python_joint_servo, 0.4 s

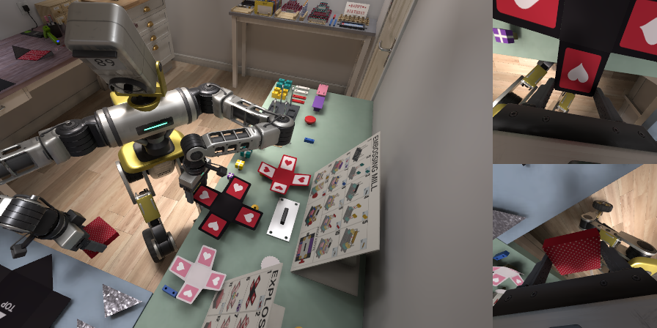R joints 93 82 -83 123 -67 93 -69, 310 -282 104, -12 28 -95, -92 -39 0, 86. L joints 89 26 -81 125 -82 95 -48, 288 45 78, -8 -3 -100, 55 -84 -1, 73. Torso joints 297. Base. Camera 820 -109 774, -58 38 -72, 52 85 2
right.servo_j([1.631, 1.435, -1.440, 2.155, -1.166, 1.622, -1.212])
right.gripper.move(0.086)
left.servo_j([1.553, 0.462, -1.421, 2.174, -1.432, 1.653, -0.839])
left.gripper.move(0.073)
torso.move(0.297)
base.move(0.000, 0.000, 0.000)

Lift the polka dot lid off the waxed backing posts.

right.servo_j([1.631, 1.436, -1.440, 2.155, -1.166, 1.621, -1.213])
right.gripper.move(0.084)
left.servo_j([1.500, 0.422, -1.475, 2.169, -1.523, 1.605, -0.815])
left.gripper.move(0.070)
